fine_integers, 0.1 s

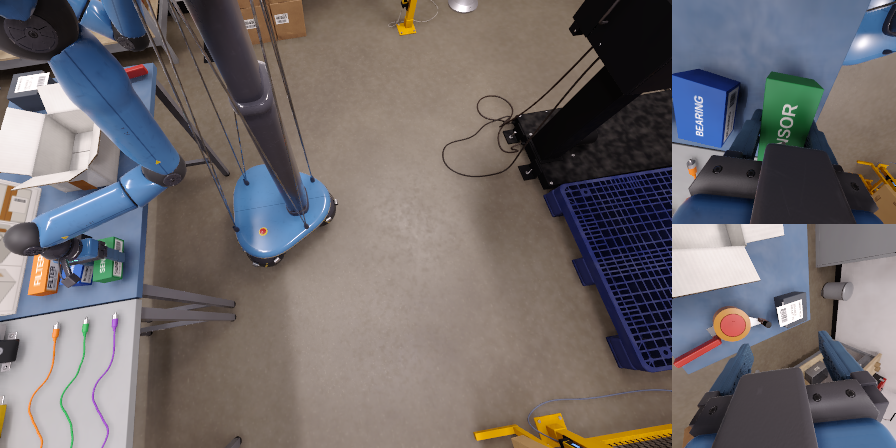R 541 -298 1164, 54 -4 -84, 84 3 54, 94. L 393 380 892, 0 0 -100, -100 -5 0, 58. Base. Camera -276 674 1692, -2 -33 -94, -98 17 -4
54124,-29797,116361,18630,18964,5118,9400,39285,37955,89199,22699,-21698,47,5786,0,0,0

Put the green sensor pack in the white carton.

54098,-29825,116368,18632,18963,5125,9400,39340,37991,93877,23057,-21376,49,4700,6,7,-2
